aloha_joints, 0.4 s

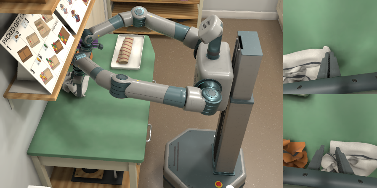R joints 105 20 -112 62 -75 75 -141, 797 -174 841, 14 1 -99, 0 100 1, 37. L joints 100 4 -106 52 101 -79 46, 795 21 825, 14 1 -99, 0 100 1, 3. Torso joints 525. Base. Camera 257 1427 2195, 9 -72 -69, -99 -11 -2
[1.746, 0.069, -1.847, 0.900, 1.761, -1.379, 0.807, 0.02, 1.832, 0.351, -1.954, 1.085, -1.303, 1.317, -2.464, 0.29, 0.525, 0.000, 0.000, 0.000]

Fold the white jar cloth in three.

[1.744, 0.078, -1.840, 0.905, 1.765, -1.376, 0.804, 0.03, 1.829, 0.344, -1.954, 1.080, -1.304, 1.316, -2.461, 0.29, 0.525, 0.000, 0.000, 0.000]
